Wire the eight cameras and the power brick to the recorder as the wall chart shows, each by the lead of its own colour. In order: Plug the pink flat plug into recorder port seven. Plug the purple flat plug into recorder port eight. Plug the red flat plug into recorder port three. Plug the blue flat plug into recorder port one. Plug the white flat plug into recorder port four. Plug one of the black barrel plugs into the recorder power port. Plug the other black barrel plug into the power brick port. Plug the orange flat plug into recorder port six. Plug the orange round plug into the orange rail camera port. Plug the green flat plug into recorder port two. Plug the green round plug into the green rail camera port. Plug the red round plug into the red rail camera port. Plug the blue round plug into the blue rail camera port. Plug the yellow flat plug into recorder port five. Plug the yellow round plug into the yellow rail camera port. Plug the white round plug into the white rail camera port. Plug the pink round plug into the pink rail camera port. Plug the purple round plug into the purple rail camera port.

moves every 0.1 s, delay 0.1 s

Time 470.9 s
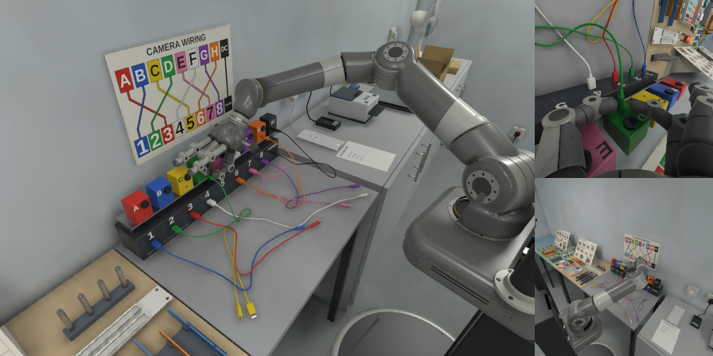C537 R456643436453572449458430442017t500478658i530616664m500519660r470615664e584569461

R509502495499504506500i500508493r500509493
R516502489498507511500i500505496e540504518
R515501489498505509500e531505514
R506502492
R500503494
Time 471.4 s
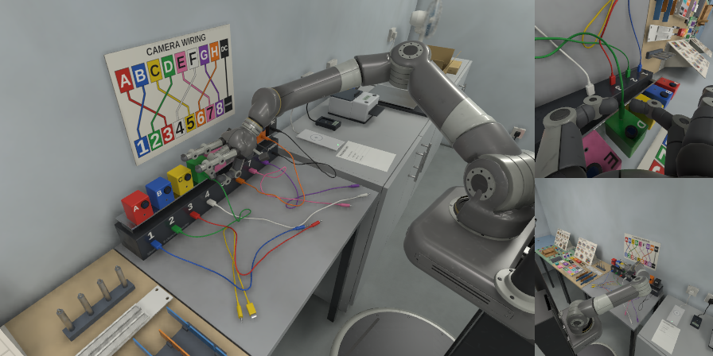C537 R461644432442565451462425446016t500479658i530625657m500519660r470624657e596570466

R500502498
hold
Rt500504500m500495500
Rt500505500
Rm500495500
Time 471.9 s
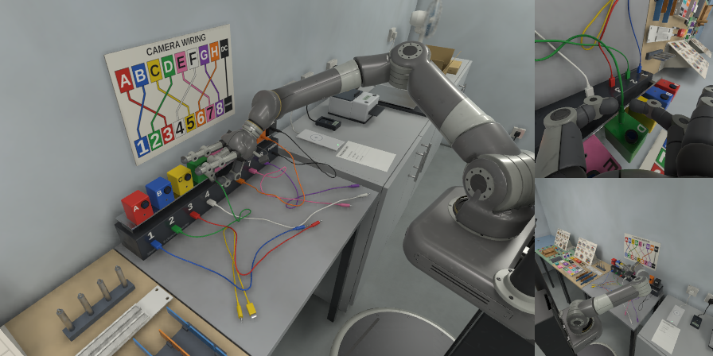C537 R461645432442565451462425446011t500481658i530624657m500516660r470624657e596570466

Rt500504500m500494500
Rt500504500m500495500
Rm500494500
Rt500504500m500494500
Rt500499500m500494500
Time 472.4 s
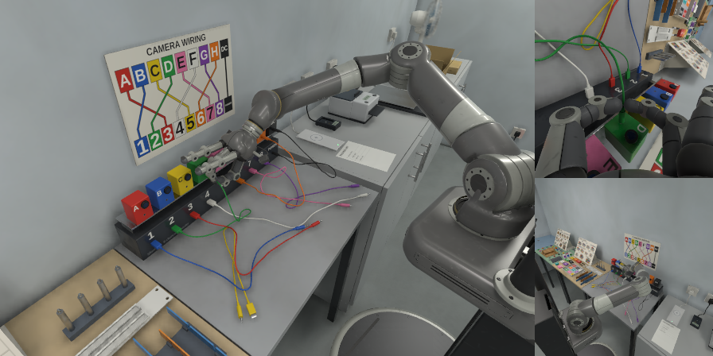C537 R461645432442565451462425446001t500485659i530624657m500509661r470624657e596570466

Rt500503498m500495497
Rt500508495i500496503m500488492r500496503
Rt500512493i500492507m500483488r500492507
Rt500512493i500492507r500492507
Ri500492506r500492506
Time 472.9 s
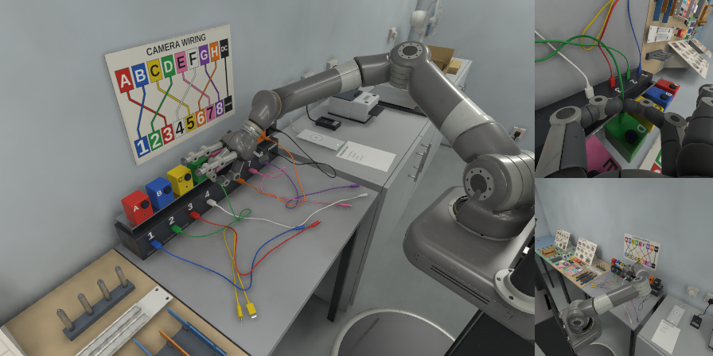C537 R461645431442565451462425446000t500487658i530619662m500506660r470619662e596570466

R500498502t500511494i500492506m500483489r500492506
R500497503t500513493i500493505m500480487r500492505
R498498503t500514491i500492505m500478484r500492505
R497499503500501500500t500516490i500493504m500476483r500492505
R495500504t500516489i500494503m500475481r500492505
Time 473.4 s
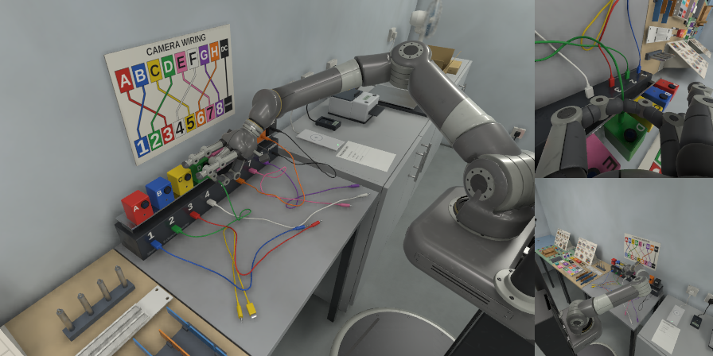C537 R461644432442565451462425447000t500488657i530606671m500505659r470607671e596570466

R494500505i500494503m500475482r500493504
R493500507i500493503
R492500508t500516490i500493503
R491500510t500515491i500494503m500477484r500498501
R489500511t500513493i500498501m500480487r500499500
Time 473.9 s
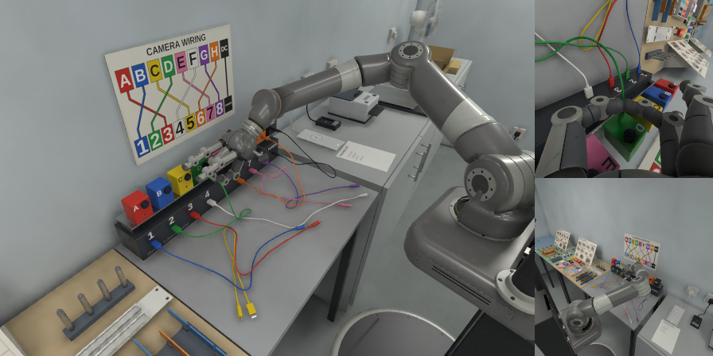C537 R461644431442565450461425447000t500489657i530597675m500505659r470600674e595570466

R488501512t500511494i500501500m500483490r500500499
Rt500509495i500505498m500487492r500502498
R490500510t500506497i500508496m500490495r500506497
Rt500504498i500509495m500494497r500508496
Rt500503499i500510494m500496498r500510494
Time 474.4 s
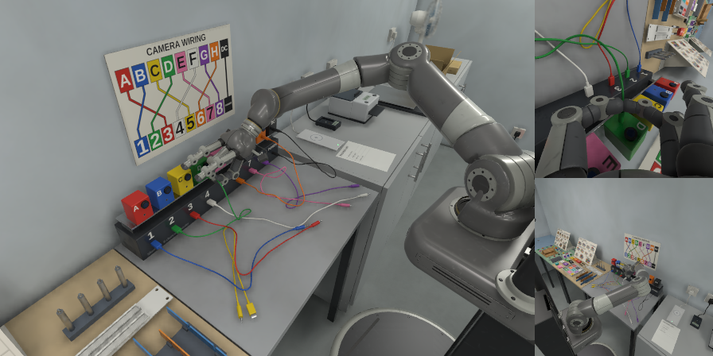C537 R460644433441565451461425447000t500487658i530603672m500507660r470604672e594571466

Ri500510494r500509494
Ri500508495m500492496r500508495
R494500504i500505496m500493496r500506496
R497499502t500500498i500506495m500499498r500506496
R500498501t500494500i500509493m500508499r500509493
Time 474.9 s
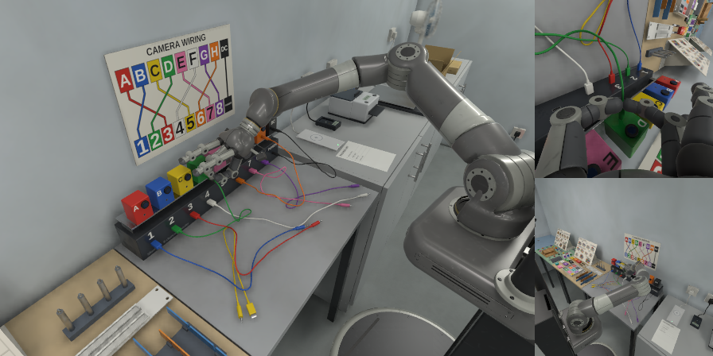C537 R459644434442565451461425447000t500486659i530614665m500508660r470615665e594571466

R502499499t500491500i500510492m500512499r500510492
R504499498t500491501m500513501
R504499498t500494500i500504497m500508501
R504497500t500498499
R506493504
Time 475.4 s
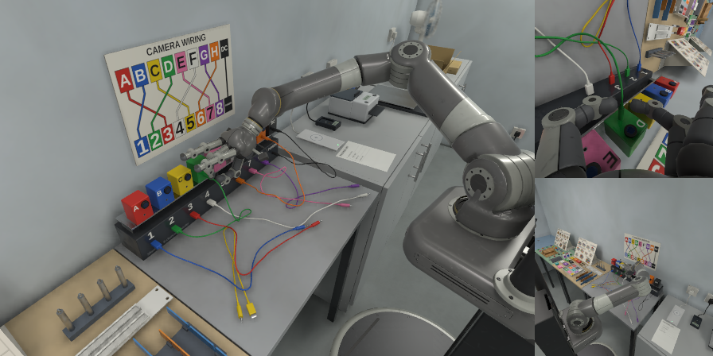C537 R461643433441565451461425447020t500477658i530625657m500521660r470625657e596570466

R509489506
R513487507
R512488506
hold
R501499500
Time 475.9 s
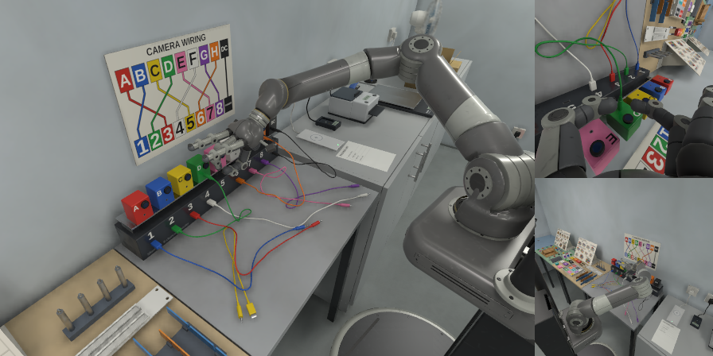C537 R466637436441565451462425447020t500477658i530625657m500521660r470625657e602566466

R500501500
hold
hold
hold
R503500499500501500500t500499500
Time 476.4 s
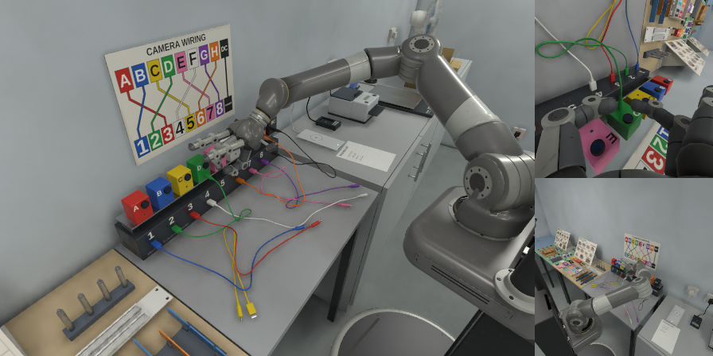C537 R466638436441565451461425447020t500477658i530625657m500521660r470625657e602566466

R509499498501502499500
R517497496502506498500
R524496494504510497500
R530496493505513495500e523457479
R532496492505516493500e521452472
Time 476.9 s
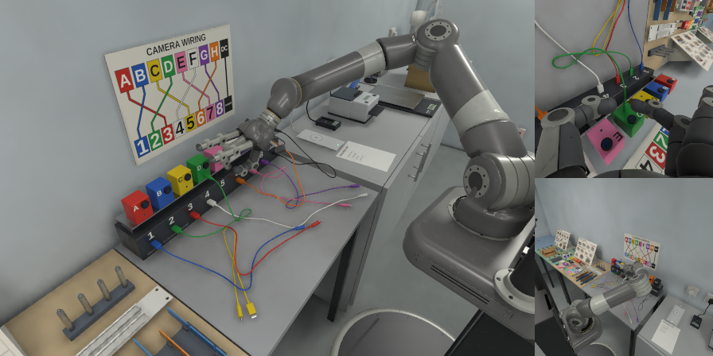C537 R476636434438570464450430449020t500477657i530625657m500521660r470625657e611552461

R532497491506517493500e516448463
R531498491506517492500e508447454
R529499492504518491500e501450448
R527500492504519491500e496453443
R528502492504519490500e492459439
